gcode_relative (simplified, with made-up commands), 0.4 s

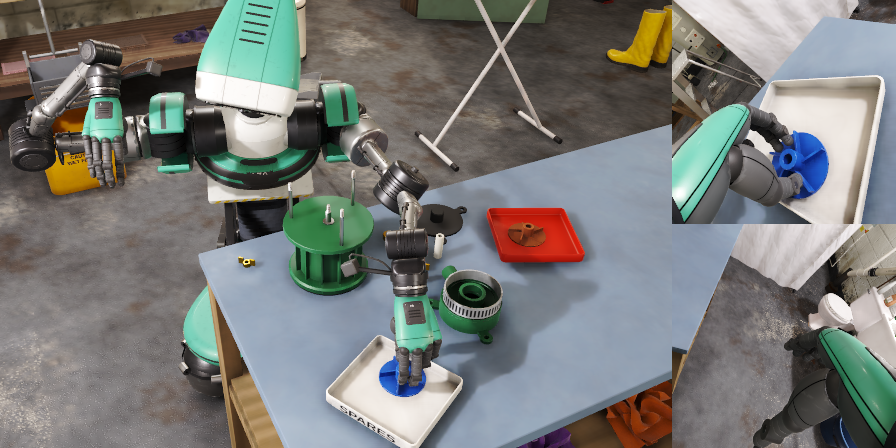R 362 -283 1029, 0 -1 -100, 100 0 0, 96, tips 15 -12 123, 21 106 124, 4 106 125, -13 107 122, -28 104 102. L 812 223 854, 0 0 -100, -100 -1 0, 35, tips 15 -22 124, 23 -72 126, 6 -72 125, -10 -41 66, -21 -39 59. Base. Camera 1574 -7 1782, -78 11 -61, 13 99 1

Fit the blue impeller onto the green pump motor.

T2 G91 G1 X0.0 Y0.0 Z0.0 A0.0 B0.0 C0.0 S17.0
T2 M100 (thumb) 0.9 -10.5 0.0
T2 M100 (index) 0.0 8.8 -0.4
T2 M100 (middle) 0.1 5.2 -0.2
